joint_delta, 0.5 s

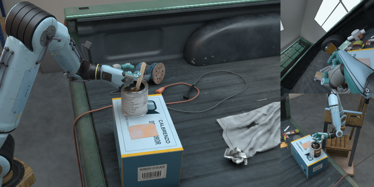R joints 46 23 52 131 68 -88 47, 744 -271 385, 86 -49 -13, -50 -87 0, 17, tips 17 24 107, 17 69 108, 6 44 67, -10 41 60, -22 40 54. Torso joints 611. Camera -123 -778 982, 71 41 -57, 50 -87 1

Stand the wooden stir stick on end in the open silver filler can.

R528403532533559553484514t498491500i499511501m500499507r500500504l500499505
